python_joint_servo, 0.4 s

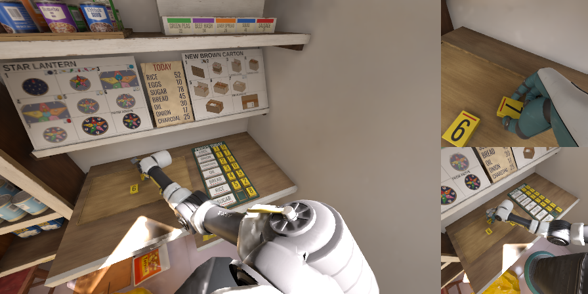R joints 44 -4 49 9 -48 24, 702 -136 30, 15 44 -88, 96 -28 2, 17, tips 15 25 124, 15 69 125, 7 44 69, -10 40 61, -21 40 55. Torso joints 448. Base. Head -45 40. Camera 53 -63 660, 54 -54 -65, -71 -71 0
arm.servo_j([0.761, -0.068, 0.862, 0.161, -0.835, 0.410])
arm.gripper.move(0.017)
arm.move_thumb(0.015, 0.025, 0.124)
arm.move_index(0.015, 0.069, 0.125)
arm.move_middle(0.007, 0.044, 0.069)
arm.move_ring(-0.010, 0.040, 0.061)
arm.move_little(-0.021, 0.040, 0.055)
torso.move(0.448)
base.move(0.000, 0.000, 0.000)
head.move(-0.785, 0.699)

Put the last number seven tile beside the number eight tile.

arm.servo_j([0.679, -0.015, 1.115, 0.277, -1.032, 0.311])
arm.gripper.move(0.002)
arm.move_thumb(0.016, 0.035, 0.122)
arm.move_index(0.016, 0.059, 0.123)
arm.move_middle(0.007, 0.044, 0.064)
arm.move_ring(-0.010, 0.041, 0.057)
arm.move_little(-0.021, 0.041, 0.052)
